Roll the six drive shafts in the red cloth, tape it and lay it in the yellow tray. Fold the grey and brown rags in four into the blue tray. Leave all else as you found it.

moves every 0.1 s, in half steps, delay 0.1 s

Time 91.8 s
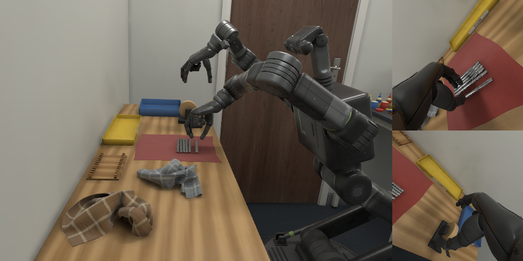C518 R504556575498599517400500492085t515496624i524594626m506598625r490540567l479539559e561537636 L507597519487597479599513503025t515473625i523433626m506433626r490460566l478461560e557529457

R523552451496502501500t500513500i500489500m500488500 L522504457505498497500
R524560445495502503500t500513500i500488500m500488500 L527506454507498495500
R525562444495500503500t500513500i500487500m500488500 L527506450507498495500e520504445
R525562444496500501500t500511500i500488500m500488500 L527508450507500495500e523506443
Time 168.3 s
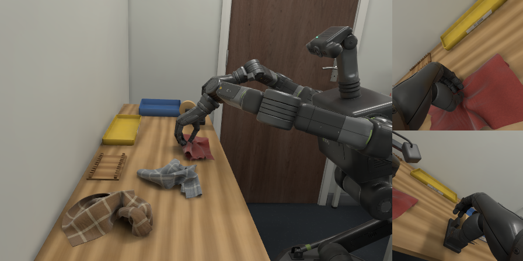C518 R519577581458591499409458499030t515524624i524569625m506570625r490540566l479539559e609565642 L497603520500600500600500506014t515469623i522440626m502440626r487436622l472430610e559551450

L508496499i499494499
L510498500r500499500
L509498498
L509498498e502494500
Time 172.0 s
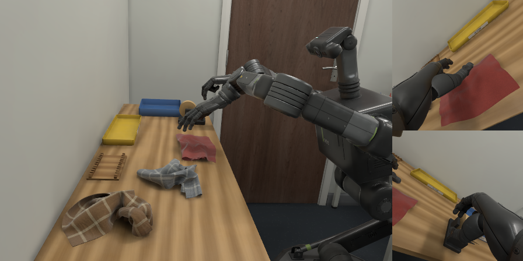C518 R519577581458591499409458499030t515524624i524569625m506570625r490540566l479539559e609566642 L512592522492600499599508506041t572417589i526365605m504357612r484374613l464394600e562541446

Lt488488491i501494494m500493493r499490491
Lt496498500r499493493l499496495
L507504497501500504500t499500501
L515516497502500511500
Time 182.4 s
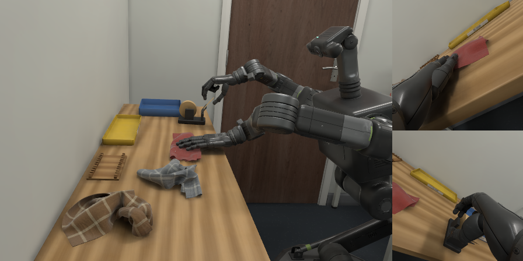C518 R520577581458591499409458499030t515524624i524569625m506570625r490540566l479539559e609565642 L511620521458590503590542507030t555396575i527357597m505346601r482355597l460378586e558554449

L484502497r500503503
L487502496r500503504
L491500496
L492500497r500503504
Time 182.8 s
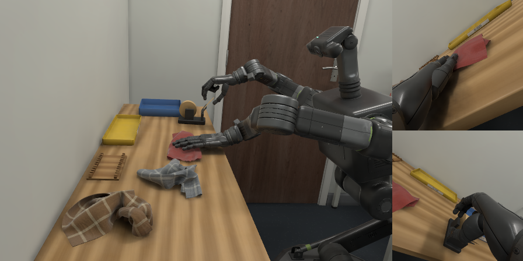C518 R519577581458591499409458499030t515524624i524569625m506570625r490540566l479539559e609565642 L508620521458591503590542507030t555396575i527357597m505346601r483355597l460377585e558555449

Lm499502503
hold
Lm499503503
Lm499501501r499504504
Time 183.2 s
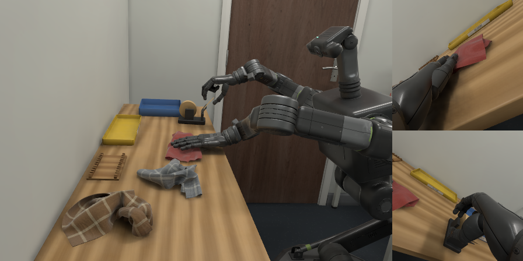C518 R520577581458591499409458499030t515524624i524569625m506570625r490540566l479539559e609565642 L507620521458591503590542507030t555396575i527357597m505346601r483354597l460377585e558555448

hold
Lm499503502
hold
hold
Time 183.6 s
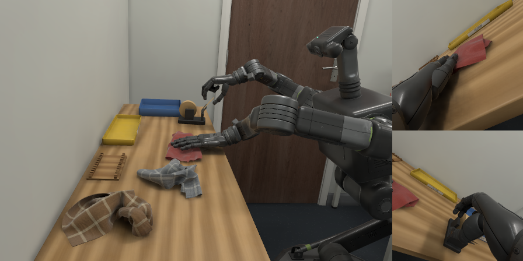C518 R520577581458591499409458499030t515524624i524569625m506570625r490540566l479539559e609565642 L507620521458590503590542507030t555396575i527357597m504346601r483355597l460377585e558555448

hold
Lm500502503
hold
hold
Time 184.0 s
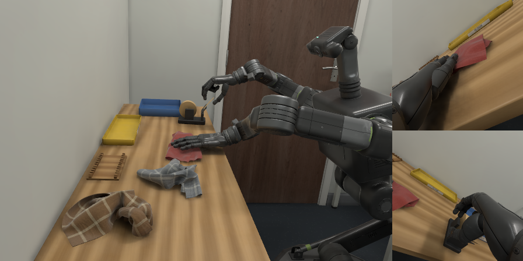C518 R520577581458591499409458499030t515524624i524569625m506570625r490540566l479539559e609565642 L507620521457590503590542507030t555396575i527357597m504347601r483355597l460377585e558555448

L500498498
L500492498e502492502
L502480498e504484503
L502472498
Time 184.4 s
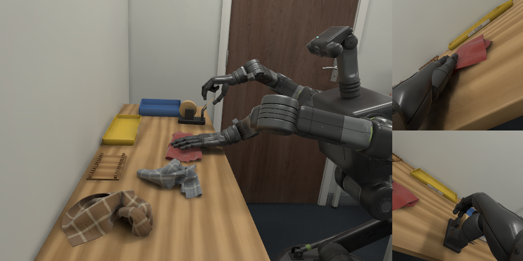C518 R519577581458591499409458499030t515524624i524569625m506570625r490540566l479539559e609565642 L507620521458591503590542507029t555396575i527357597m504348603r482356599l460377585e558555449

L504466499m500499499r500499499
L509464498500500498500m500498498r500498497
L525462496501500494500r500497497
L540460495502500488500
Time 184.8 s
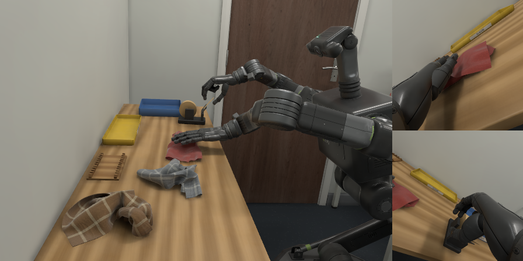C518 R519577581458591499409458499030t515524624i524569625m506570625r490540566l479539559e609565642 L508614521459591504591541507029t555396575i527357597m504348603r482357599l460377585e559551447

L552458493501502484500e511466484
L559456490501502482500e514462480
L563454491501500482500e513466482
L565456492501500482500e513470484
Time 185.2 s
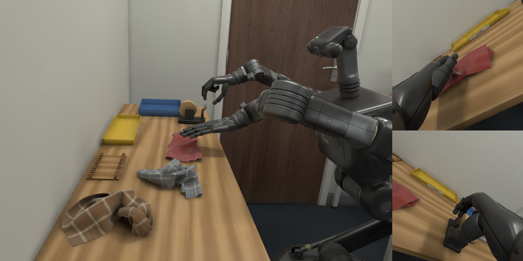C518 R520577581458591499409458499030t515524624i524569625m506570625r490540566l479539559e609565642 L518606520468595505595531507030t555396575i527357597m504347602r482355597l460377585e561544443

L563458491499502482500e511472484
L558460492499502482500e513476486
L546468494501502486500e510480488
L531478496501500492500
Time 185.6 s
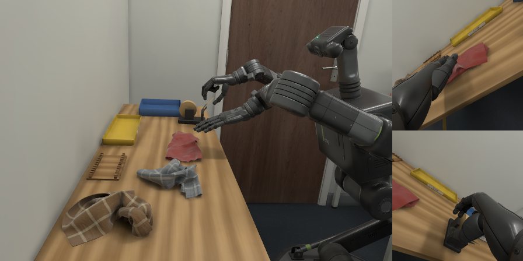C518 R520577581458591499409458499030t515524624i524569625m506570625r490540566l479539559e609565642 L531597519481598506598519507030t555396575i527357597m504347602r482355598l460377585e564538440

L517488497501500496500
hold
hold
hold
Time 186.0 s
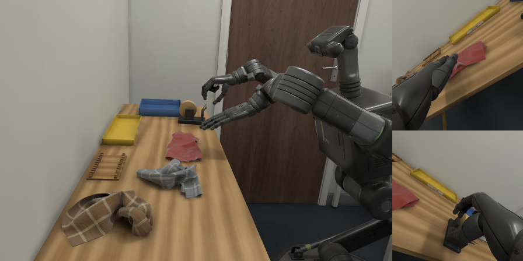C518 R519577581458591499409458499030t515524624i524569625m506570625r490540566l479539559e609565642 L535595518485599506599515507030t555396575i527357597m504347602r482355598l460377585e565536439

hold
Lt511507504i500505505m500502502r500502502
Lt523532520i499512512m501513511r501521515l500508508
Lt514563538i498527522m502527518r504572519l505539520
Lt480586546i498527520m502539519r507598485l515574503
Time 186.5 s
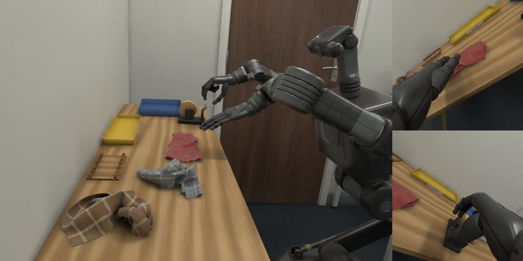C518 R520577581458591499409458499030t515524624i524569625m506570625r490540566l479539559e609565642 L535595518485599506599515507033t566404579i526361602m504350606r482360602l460378586e565536439

Lt442587531m501531513r507577456l517573470
Lt449556513i499515507m501520505r504535450l507545457
L502498498t465531499l506512470
Lt486512497m500504500l504500493
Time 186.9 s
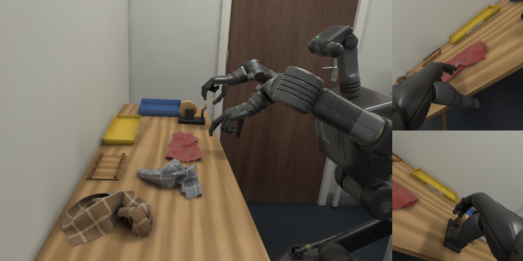C518 R519577581458591499409458499030t515524624i524569625m506570625r490540566l479539559e609565642 L535595518485599506599515507096t529501626i524389622m506390625r490459575l475461571e565536439

Ll502500497
hold
Rt500502500i500498500m500498500 L500498498t499498501i500506501m500503500
R499500492500500498500t500503500i500499500m500499500 L493496493498502498500t500492501i500512501m500508500
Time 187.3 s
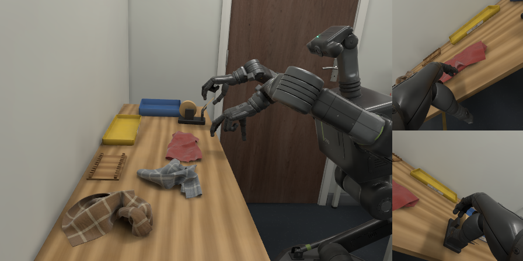C518 R519577581458591499409458499030t515524624i524569625m506570625r490540566l479539559e609565642 L535595518485599506599515507096t515512623i524394624m506394625r490460566l479461561e565536439

R495502483501502496500t501514497i499494499m500494498r500500498l500500499 L480492486498504498500t500489501i500514501m500512500
R489506472502504490500t500503500i500497500m500497500r500500501l500500501 L462486475498506498500t500487501i500512500m500512500
R483510462501506486500t501510498i499495499m500495499r500500499l500500499 L447482466497508495500t500487500i500511500m500512500
R480512456499506484500t500495502i500501501m500501502r500500501l500500501 L436480460495508493500t500488500i500511500m500512500
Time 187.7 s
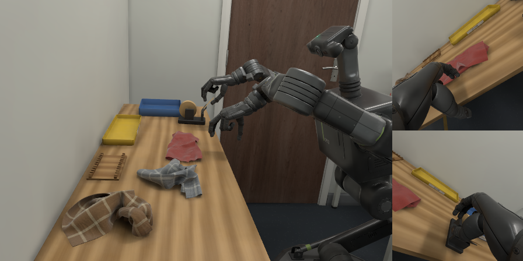C518 R518578578461592500408461500017t515533623i523565625m506565624r490540565l479539559e605563640 L531594516486599505599513504079t515501624i524409626m506405625r490460566l479461560e565537435

R480514454499506484500t500504499i500498499m500498499r500500499l500500499 L434478459495510493500t500488500i500512500m500512500
R480514454499508484500t499494502i501502501m500501501r500500501l500500501e437468466 L434478461495510495500t500488500i500512500m500512500e505504472
R480514452501508484500 L434478459497510495500t500489500i500512500m500512500
R479516449501508484500t500495501 L436484460497510495500t500490500i500506500m500512500
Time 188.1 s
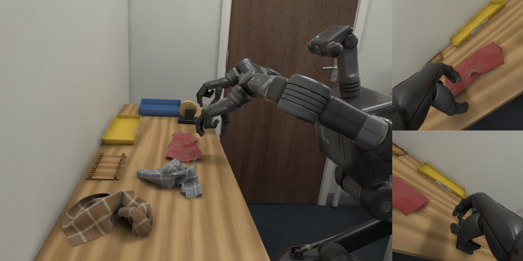C518 R514581569473596501404473505016t515533623i523564624m506564624r490540565l478539559e592558634 L517590508492600502600508497050t515487625i524424626m506420625r490460566l479461560e566539428

R479524447499508482500t500498500 L440496461497510495500t500492500i500504500m500505500
R476528443499508484500 L446508462496510497500t500497500m500504500
R475532438499508486500 L454518463498510498500t500497500
R475536434497510485500e438488440 L458526464500510498500t500496499i499504499m500504499r500500499l500499499
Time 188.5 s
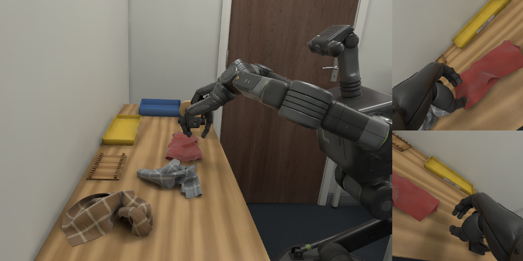C518 R510586558485599502402485511022t515528624i524566626m506565625r490540566l478539560e579553624 L504589500496600500599504489031t515477625i524431626m506430625r490460566l479461560e566542425

R477536437497510485500 L461530466500510498500t500498500i500501500m500501500r500499500e494526489
R480534445498508489500 L469532470498508498500r500499500
R485534459499506492500 L478528478500506498500i500498500r500500501
R494532477499504496500 L488528488i500499500
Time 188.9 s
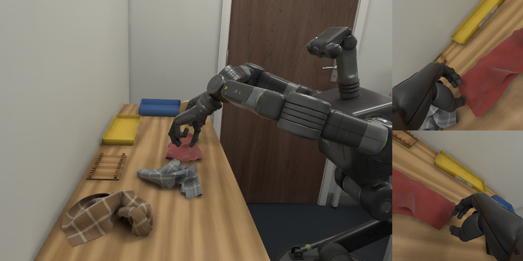C518 R505595546496600501402496517022t515528624i524566626m506565625r490540566l478539560e567552612 L496596493498600500598502482027t515474624i524433625m506432625r490459566l479461559e565547422

R498530489 L497526493500502500500
R501522496500500500500 L500520498
R502514498 L502512498
L502504498
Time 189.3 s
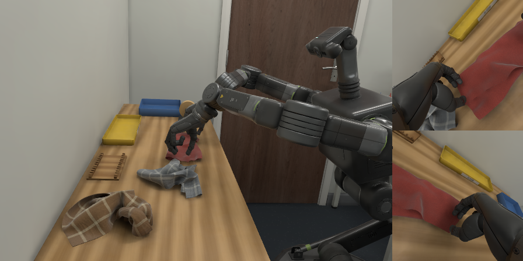C518 R504601542498600501402498519022t515528624i524566626m506565625r490540566l478539560e564554609 L494601491499600500598501480028t515475624i524432625m506432625r490460567l479461559e565551421

hold
hold
R500500498 L502502500
R500504498 L502504500
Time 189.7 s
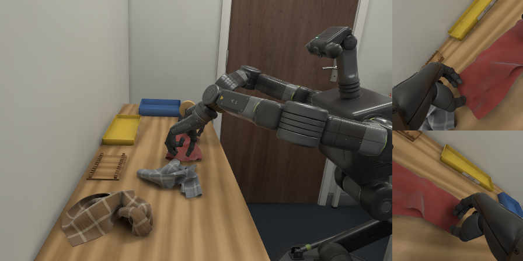C518 R504602542498600501402498519022t515528624i524566626m506565625r490540566l478539560e564555609 L494602491499600500598501480028t515475624i524432625m506432625r490460567l479461559e565552420

R500508498 L502508502
R501510496 L502510502502500502500
R501512496 L502512502
R501512496498502500500 L502512500
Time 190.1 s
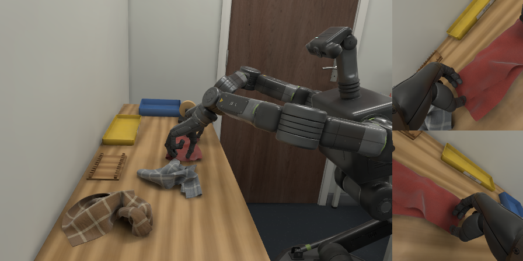C518 R503604542498600501402498519022t515528624i524566626m506565625r490540566l478539560e563555609 L494604492498600501598502480028t515475624i524432625m506432625r490460567l479461559e564553421

R500510498 L502510500
R500508498 L502506500
L502506500
Rm500501500
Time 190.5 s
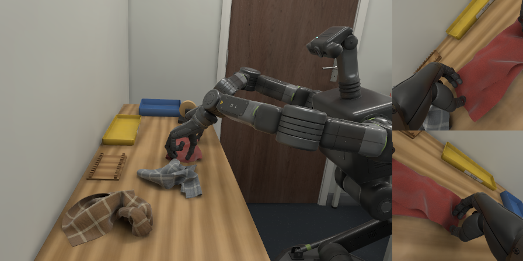C518 R503606542498600500402498520022t515528624i524565625m506565625r490540566l478539560e563556609 L494606492498600501598502481027t514474624i524432625m506432625r490460567l479461559e564554421

Lt501501500
hold
Rt500503500i500498500m500498500 Lt501497500i500503500m500503500
Rt500505500i500496500m500496500 L500506500t501496500i500505500m500505500
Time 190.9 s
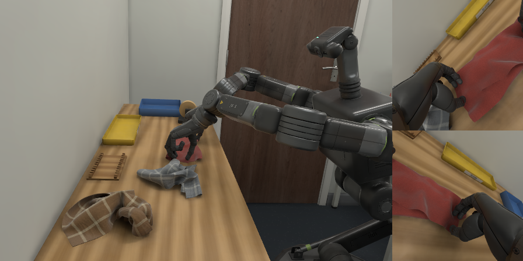C518 R503606542497600500402498520022t515528624i524565625m506565625r490540566l478539560e563557609 L494606492498600501598502480028t514475624i524432625m506432625r490460567l479461559e564554421

Rt500503500i500498500m500498500 L498506500i500505500m500505500
R504506499t501513496i499494498m500495498r500500498l501500499 L496506499t501496500i500505500m500504500
Rt503525490i498488496m500489495r500500497l501500497 L496506499t500496500i500503500
Rt503528488i498486495m499487494 L496506499
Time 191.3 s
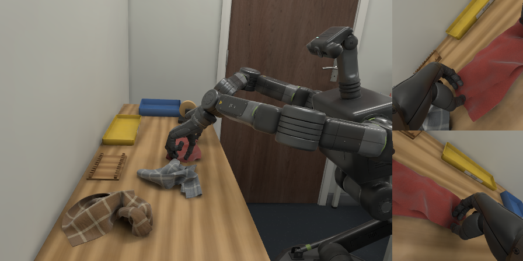C518 R503606541497600500402498520008t515537623i523560624m506560624r490540565l479539559e563557609 L493606492498600501598502480018t515471624i524438625m506438625r490460567l479461559e564554421

R504502499t502517492i499490497m499492497r500500497l501500497 L498506500t501490497i499506498m500506497r500500498l500500499
Rt501513495i499492498r500500497l501500497 L500506500t502479493i498511496m500511495r500500497l500500497
R504502499t501510496i499493498m500496499 Lt503478492i498512496m499512495
Rt500507498i499494499m501498500r500500497l500500498 Lt502488496i499506498m500506498r500500497
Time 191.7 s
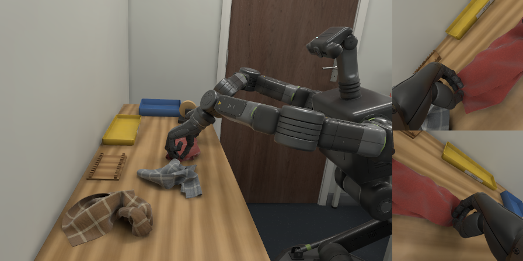C518 R503606541498600500402498520000t516545621i523558624m505555622r490540562l479539555e563557609 L492606492498600501598502481000t516459621i522445623m506445622r490460564l478460557e564554422

Rt500503499i499495499m501499500r500500497l500500498 Lt501493498i500504499m500503499r500500497l501499498
Rt499500501i500497500m501500501l500500498 Lt500497500i500502500m500501501l501499498
Rt499498501i500498500m500501501r500501498l500501498 Lt500500501r500500497l501499498
Rt499497501i500499500 Lt500502501i500501501m500500501r500500497l500500498
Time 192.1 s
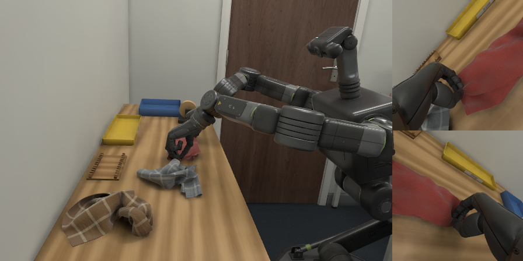C518 R503606541498600500402498520000t516544622i523557624m506555624r490540559l479539553e563557609 L492606492498600501598502481000t516459622i523445624m506445624r490460561l479460555e564554422

Rt499497501m500501501r499502500l500502500 Lt500502501l500500498
Rr499501502l500500502 Lm500501500r500499499
Rt501508497i499495498m500496498 Lt501491497i499505498m500506498l500500501
Rt502520491i498489496m499491495 Lt502480491i498511495m499511495r500498500l500500501
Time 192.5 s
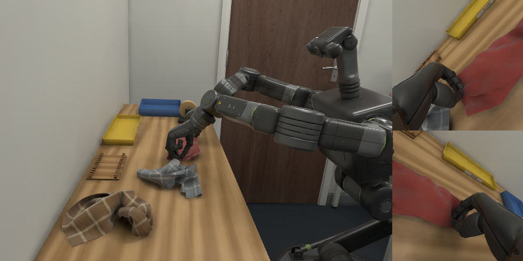C518 R503606541498600500402498520000t515541623i523557624m506556624r490541559l478541553e563557609 L492606492498600501598502481000t516460623i523446625m506445624r490460559l479460553e564554422

Rt504527486i498485494m499487493r500501499l500501499 L502502500t503472486i497515493m499514492r499499499l500499499
Rr500501498 Lr499499498
Rr500501497l501501498 L500502498l500499498
Rl500501498 L500502498t504473486i498516493m500513493r500499498
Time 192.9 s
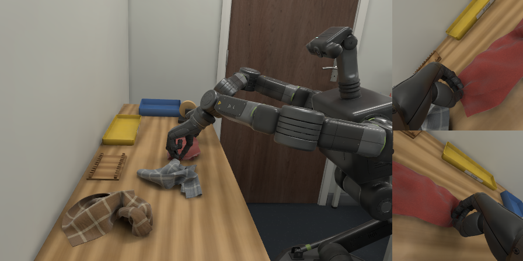C518 R503606542498600500402498520000t516545621i525555624m505553623r490542558l478541553e563557609 L492606492498600501598502480000t515459622i522445625m505448623r490458558l478459552e564554422

R502502498t503525486i496486494m500489494r500501498 Li498517493l500500499
L500502498t504473486
hold
Rm497489494 Lt504473486m502509495
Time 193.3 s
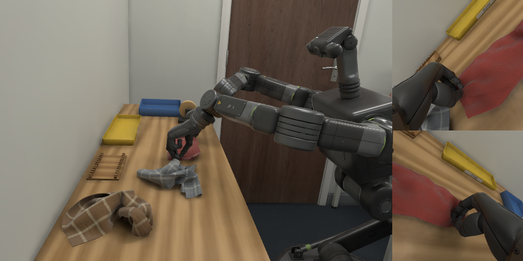C518 R503606542498600500402498520000t518545622i525555624m508553623r490543556l478542551e563557609 L492606492498600501598502480000t515459622i521445625m503452622r490457556l478458551e563554422

Rt502526486i495485494 L502502498i499518492
Lt504472486
Rm499489494 Lm501510494
R504502501t503526486
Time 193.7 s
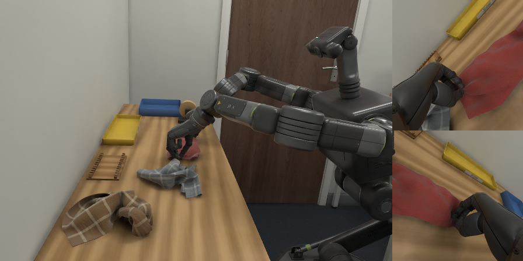C518 R503606541498600500402498520000t516545622i523555624m505552623r490543556l478542551e563557609 L492606492498600501598502481000t517458622i524446625m504455621r490457556l478458551e564554422

Lt502472485m500507496
Ri498484493 Lt501471485i494519492
Lm498508495
hold
